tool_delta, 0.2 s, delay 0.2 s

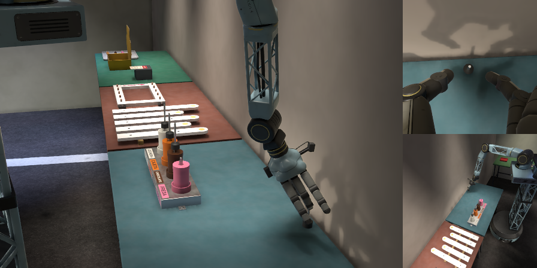R 317 689 1204, 49 87 5, 14 -2 -99, 62, tips 0 -44 176, 30 124 157, 0 41 178, -30 124 157. Camera 1576, 0 37 93, 100 -1 0

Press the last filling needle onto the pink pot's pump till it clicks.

R486499561499500500486t500507500i500500501m500493500r500499501
